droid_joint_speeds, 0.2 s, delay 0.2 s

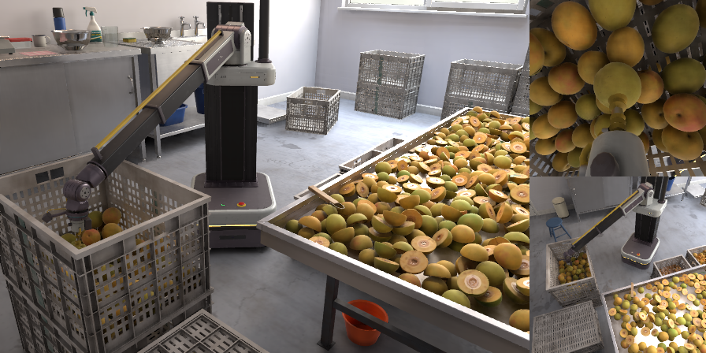R joints 31 68 303 313 0 -59 -154, 945 -536 482, 13 -8 -99, -84 -54 -7, 0. Torso joints 591. Camera 2241 -37 1276, -92 9 -39, 9 100 3

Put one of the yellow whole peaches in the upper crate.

[0.00, -0.01, 0.003, 0.003, 0.00, 0.01, 0.00, 1.00, 0.000]
